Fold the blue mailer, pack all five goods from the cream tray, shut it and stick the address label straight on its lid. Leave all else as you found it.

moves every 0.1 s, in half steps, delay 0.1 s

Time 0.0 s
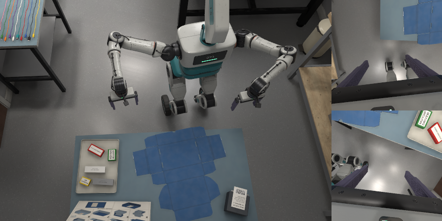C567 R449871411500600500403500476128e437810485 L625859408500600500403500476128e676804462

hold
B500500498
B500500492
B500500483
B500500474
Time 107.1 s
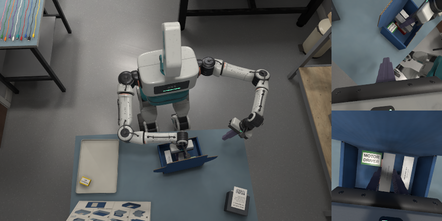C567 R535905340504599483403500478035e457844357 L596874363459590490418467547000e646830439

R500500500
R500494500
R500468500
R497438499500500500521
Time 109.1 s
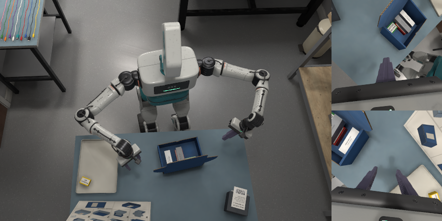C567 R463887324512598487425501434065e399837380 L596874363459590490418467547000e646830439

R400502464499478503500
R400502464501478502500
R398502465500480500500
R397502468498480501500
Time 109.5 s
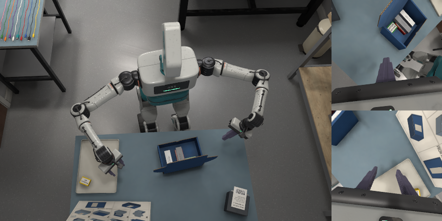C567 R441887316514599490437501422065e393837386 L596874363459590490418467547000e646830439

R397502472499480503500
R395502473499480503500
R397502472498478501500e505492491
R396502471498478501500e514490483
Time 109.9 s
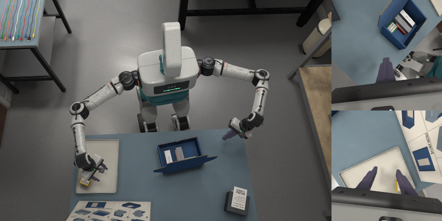C567 R417888310516598492450501414065e392837387 L596874363459590490418467547000e646830439

R400502471497480503500e521488472
R408504474499482503500
R438500483499488503500
R477500492
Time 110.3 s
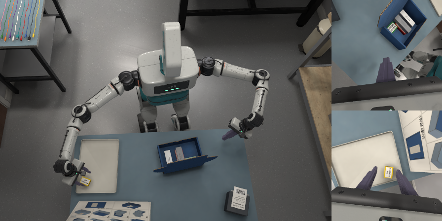C567 R395888304518598495464501407065e398835380 L596874363459591490418468547000e646830439

hold
hold
hold
hold
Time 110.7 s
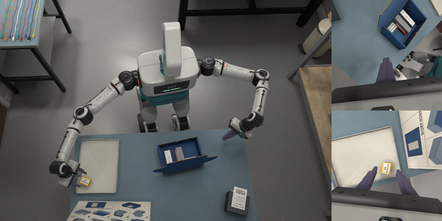C567 R392888303517598494466500406065e399834379 L596874363459590490418467547000e646830439

R500530500
R501558502
R501568502
R500562500
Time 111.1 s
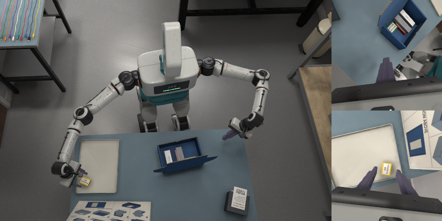C567 R393895303516599495466500406065e398837380 L596874363459590490418467547000e646830439

R500554500
R500550500
R500542500
R502532499
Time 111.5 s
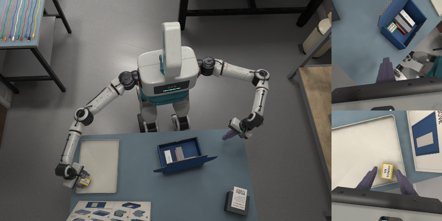C567 R393907304516598494466500406065e398842381 L596874363459590490418467547000e646830439

R500516500
hold
hold
R500500500500500500460
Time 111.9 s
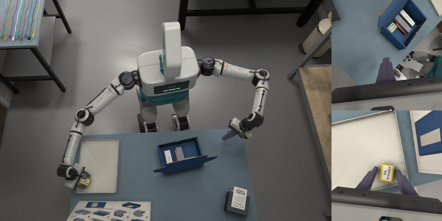C567 R393912304516598494466500406065e398844381 L596874363459590490418467547000e646830439

R500500500500500500460
R500500500500500500460
hold
R500500500500500500460
R500500500500500500490
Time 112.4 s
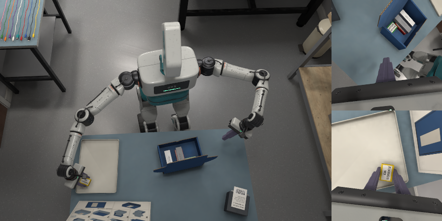C567 R393912303516598494466500406041e398844381 L596874363459590490418467547000e646830439

R500494500500500500490
R500458500500500500490
R500420500
R505404502
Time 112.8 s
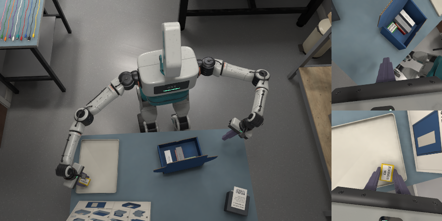C567 R393905303517598494466500406041e398842381 L596874363459591490418467547000e646830439

R514408503
R540426511500506500500
R568444521502514499500e474484526
R585470527502516499500e476492530
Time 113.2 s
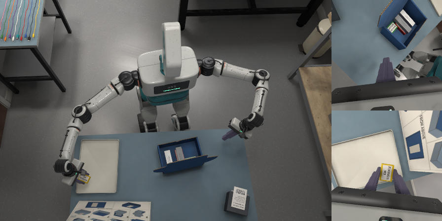C567 R399887305516599493462499407041e396836382 L596874363459590490418467547000e646830439

R598490530502518499500e481502526
R603502532502518499500e484504520
R603504532501518497500
R603502532501518497500
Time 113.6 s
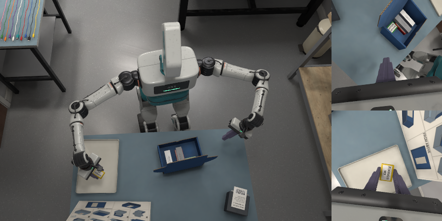C567 R420885312514599491450499413041e391836388 L596874363459590490418467547000e646830439

R605502531501518497500
R604502529501518497500
R602502530501518497500
R603502532501518497500
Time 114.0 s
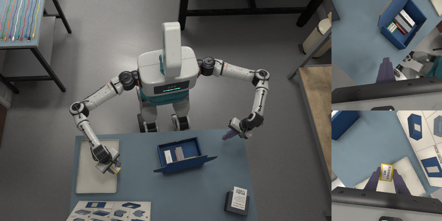C567 R442885319513599489438499421041e392837387 L596874363459591490418467547000e646830439

R603502532501518497500
R602502530502518499500e534496462
R600502531502518499500
R600500531502518499500
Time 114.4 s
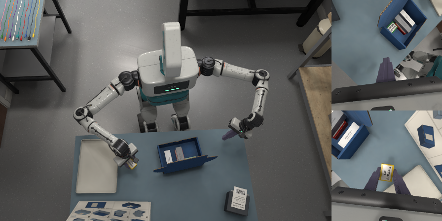C567 R462885325512599488429500430041e398837380 L596874363459591490418468547000e646830439

R600500531501520497500
R602500530499520498500
R601500528500518500500
R600502531502518499500
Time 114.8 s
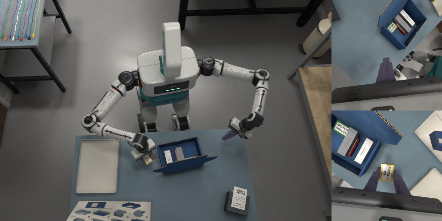C567 R485885332510598486419500441041e411837369 L596874363459591490418468547000e645830439

R600502531501518497500e581492461
R600500529499518498500
R600500529499518498500
R602502530500518500500
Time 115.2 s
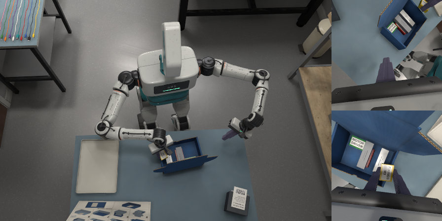C567 R510885339508599485411500455041e429836360 L596874363459591490418468547000e646830439

R602500530500518500500
R600500531499518498500
R600500531499518498500
R600500531499518498500e601486507 Le500500500
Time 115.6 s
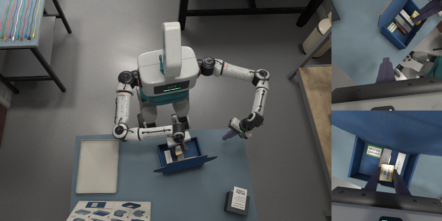C567 R530886346505599484406500466041e453835356 L596874363459591490418468547000e646830439

R592500528499516498500
R557500517499510498500
hold
R500500500
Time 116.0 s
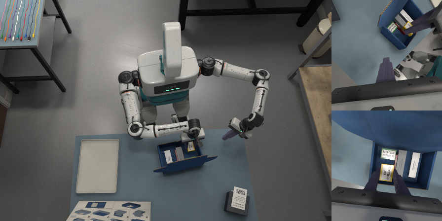C567 R548886351503599483403499478041e472833359 L596874363459590490418468547000e646830439

hold
R500506500
R499534498
R499564498
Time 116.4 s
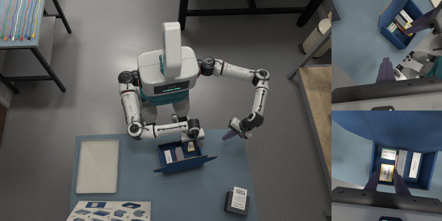C567 R548887351504599483403500477041e472833359 L596874363459590490418467547000e646830439

R500578500
R500576500
R500562500
R500548500
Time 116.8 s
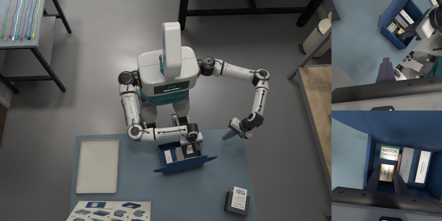C567 R548902351504599483403500477041e471842359 L596874363459590490418467547000e646830439

R500538500e496516502
R500532500500500500510e498508501
R500518500500500500509
hold
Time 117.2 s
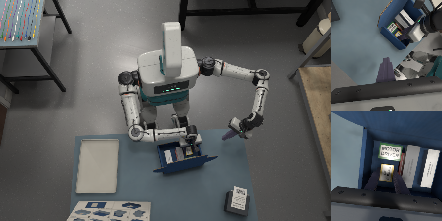C567 R548912351504599483403500477041e470846359 L596874363459590490418468547000e646830439

hold
hold
hold
R498494501 L499496498500502500500
R500468500 L494474492495514498500
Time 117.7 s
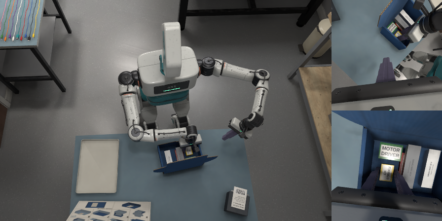C567 R548912351504599483403500477050e470846359 L596874363459591490418467547000e646830439

R500438500 L487452484488526497500
R500414500 L482442479485532496500
R497402499 L484440478486532497500
R479406496499494498500 L484442478486532497500
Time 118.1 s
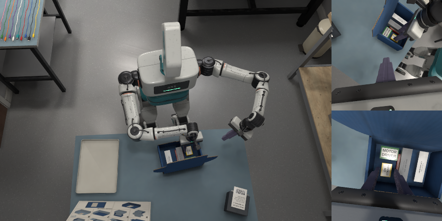C567 R548900351504598483403500477050e471840358 L594865360459591490426473562000e644827434

R457418490500488496500 L484442478485532496500
R432436483499482494500e420470491 L482440479485532496500
R417452479499476494500 L482442479486532497500
R410460478499474494500 L482442479486532497500e476470469
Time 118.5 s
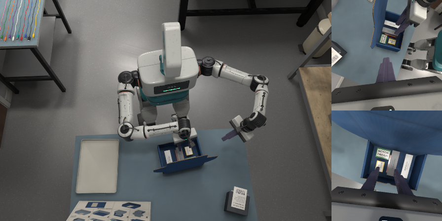C567 R539881349509598483405503469050e460832357 L590852355459591491444483581000e639823426

R408464478501474493500 L482444479485530496500e475466472
R409464480501476493500 L480448478485530496500
R411464479499476494482 L474454474486530497500
R419466474499474494500 L461458469488524498500
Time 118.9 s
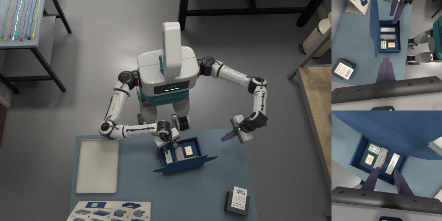C567 R516871344519597486415510449050e436832359 L585838350459591491468495594000e633816419

R433470470499470494500 L446464460493516499500
R455478471496468495500 L429476452
R476486473494466496500 L419488448497500499500
R488488472495466498500 L414496447e435478456
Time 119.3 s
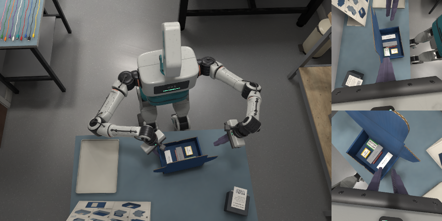C567 R504866338527596489430512430032e421833364 L572831340459591491478499597000e622811408

R489488470495466498500 L413496448e427478457
R490488472494466496500 L412496446e418482457
R491490469494466496500 L418496450e416484462
R491490469492464497500 L451498471
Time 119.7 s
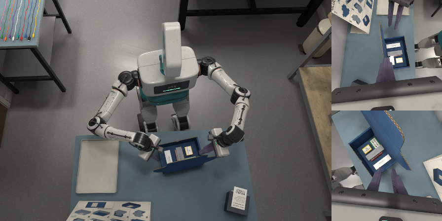C567 R502863332532595493448511415032e419834364 L555830330459591491477500597000e605806398

R492490471492464497500 L485500491
R494488470494466496500
R492488471494466496500
R491488469493466494500
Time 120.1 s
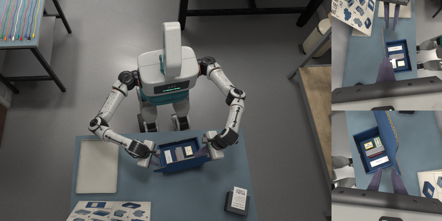C567 R500860324536593499477508403032e421834364 L549830326459591490477500597000e598805395

R489488470492466497500
R490490472492464497500
R492488471494464496500
R491488469494466496500
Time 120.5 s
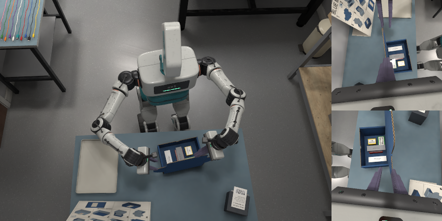C567 R497858318539592505504504400032e425833362 L549830326459591490477500597000e599805395

R491490473492468497500
R494494485495480498500
R498498494 L500500500
hold
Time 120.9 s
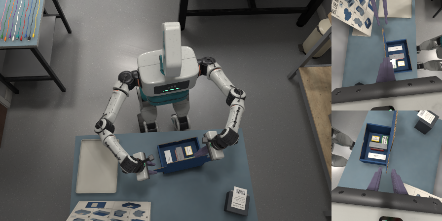C567 R496856313540591510523500403032e430831360 L549830326459591490477500597000e599805395

hold
L499514498
L499528498
L499528498
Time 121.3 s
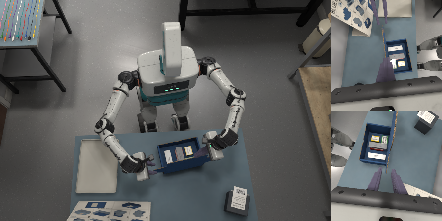C567 R496856313540591509523500403032e430830360 L549832326459591490477500597000e599806395

L499518503
L495510519
L493512535
L492516538
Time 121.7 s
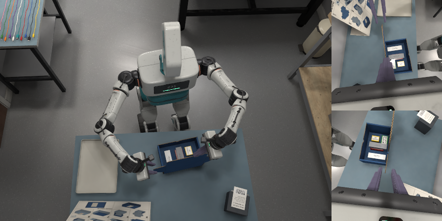C567 R496856313540591509523500403032e430831360 L548835328459591490477501597000e603808396

L493520534
L495530528e527512512
L496540521e524516509
L497556514e522524506
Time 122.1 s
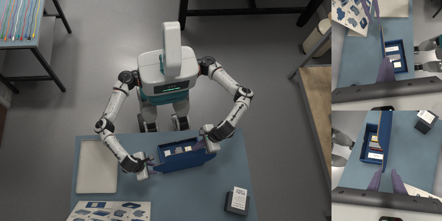C567 R496856314540591509523500403032e430831360 L546836337458590488477502597000e611810399

L499572507
L500578504
L499568509
L495562519
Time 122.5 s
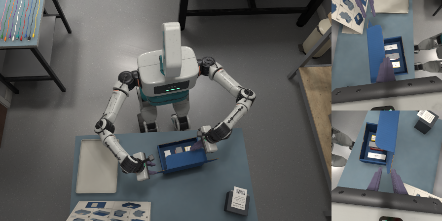C567 R496856313540591509523500403032e430831360 L545849339459590490477500597000e616816401

L496556526
L497536519
L501508506
L500468504e497478503
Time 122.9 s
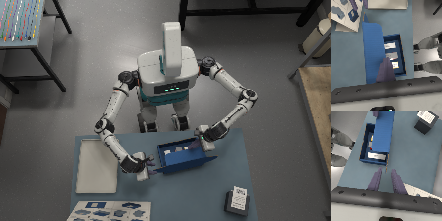C567 R496856313540591509523500403032e430831360 L544858343459590490477501597000e620822403

L503436507e490462502
L517424504e491462504
L535430496e494468507
L562456497e513484516
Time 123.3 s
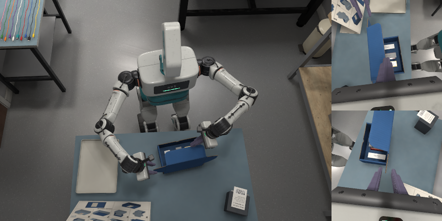C567 R496856313540591509523500403032e430831360 L547844344459591490477500597000e619815403

L586484502500500500532e533502527
L597498504e539512531
L595508498e533516527
L577532478e517518510
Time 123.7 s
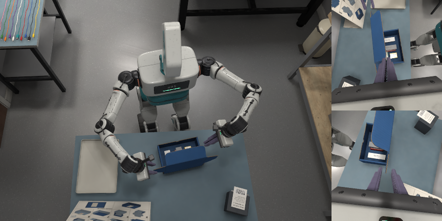C567 R496856313540591509523500403032e430831360 L566841344459590490477501597014e624815409

L561556459501500497500e501520493
L555568450503500497500e494524487
L550564455
L529540472499500498500
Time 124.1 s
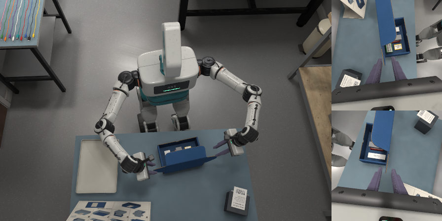C567 R496856313540591509523500403032e430831360 L578851337459591491477499597032e626820409

hold
hold
hold
hold
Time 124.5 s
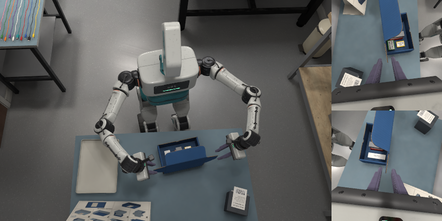C567 R496856313540591509523500403032e430831360 L582856333460591491477500597032e626822408

hold
R509522501500500500488 L490522498500500500488
R518544501 L481544497
R519548503 L479548496
R517540504e496516500 L481540497
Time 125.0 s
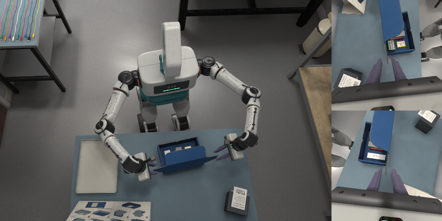C567 R498861314540591509523500403032e430833360 L580861333460591491477500597024e626824407

R510522502 L488522498
R503506501
L500500500
R500500500500500500480 L500500500499500498480
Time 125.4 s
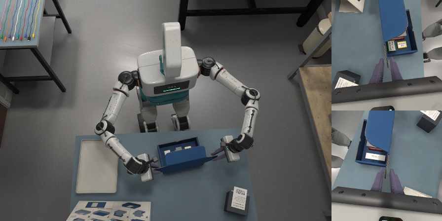C567 R500866314540591509523500403020e429835360 L578866332460591491477500597020e626827407

hold
hold
hold
R500500500500504500500 L501500502500498500500
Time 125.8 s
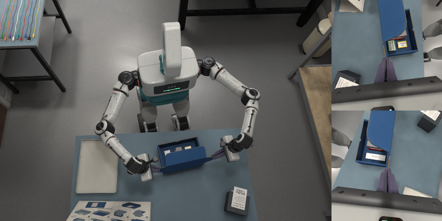C567 R500866314540591509523500403002e429835360 L578866332461591491477500597002e626827407

R499500507500516500500 L499500507498486501500
R497500512500530500500 L497500512498472501500e529498531
R497500514500536500500 L495500513499464503500e529494533
R500500515500536500500 L495500513501464502500
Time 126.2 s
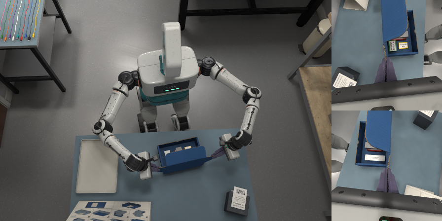C567 R500866315540591505514500401002e425836362 L577866333462591487470501595002e629826410

R500500515502536499500 L494500511501464502500
R502500514502536499500 L492500512501464502500
R502500514502536499500 L492500512501464502500
R504500514500536500500 L490500513501464502500
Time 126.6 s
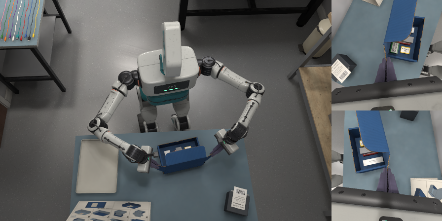C567 R500866319541591492483499401002e419838365 L576866337467591475442501581002e634826416

R504500514500536500500 L489500511500464500500
R504500515502536499500 L489500511500464500500
R506500515502536499500 L489500509501464502500
R507500512502536499500 L489500509501464502500
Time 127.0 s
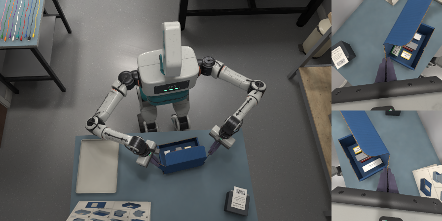C567 R501867321538591482460498409002e416838367 L574866339474591467424502565002e635824419

R507500512502536499500 L488500507501464502500e495484498
R507500512502536499500e508488494 L488500507501464502500e491480495
R509500511500536500500 L485500506498464501500
R509500511500536500500 L485500506498464501500
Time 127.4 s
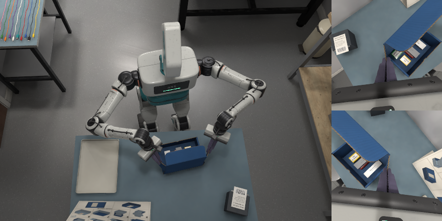C567 R502867324532590472436499423002e417836366 L571866341484591461409501541002e634821418

R511500511502536499500 L486500504501464502500
R511500511502536499500 L486500502501464502500
R512500508502536499500 L486500502498464501500
R512500508501534497500 L486500502498464501500
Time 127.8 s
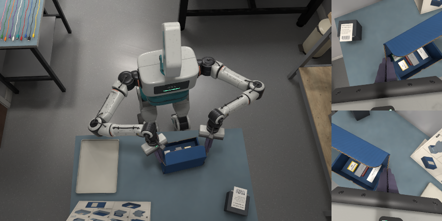C567 R505867327522590463415499447002e422835363 L568866342496590457401501511002e630818414

R512500508502534499500 L485500500499464503500
R514500507500536500500 L485500500498464501500
R515500504499536498500e537476489 L487500499498466501500e467482475
R512500503501532497500e530466494 L486500497499468503500e469482478
